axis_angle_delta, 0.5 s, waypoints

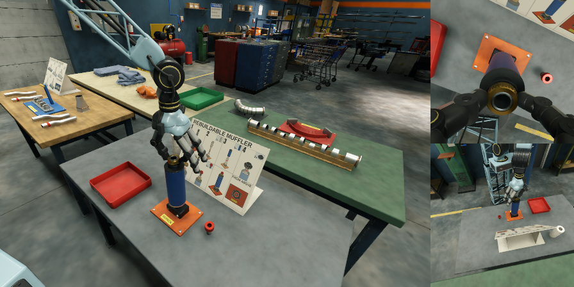R 594 -115 289, 0 0 -100, 9 -100 0, 34, tips 0 -30 175, 30 99 174, 0 27 178, -30 96 176. Base. Camera 136 -439 702, 79 30 -54, 38 -92 4

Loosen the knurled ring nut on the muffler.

position: 0.0 -0.1 0.0; rotation: 0.01 0.00 1.00 56.0; gripper: 1.9; thumb: 0.0 2.3 -0.9; index: 0.0 -0.5 0.2; middle: 0.0 -3.7 -1.6; ring: 0.0 -0.2 0.0
base: 0.0 0.0 0.0
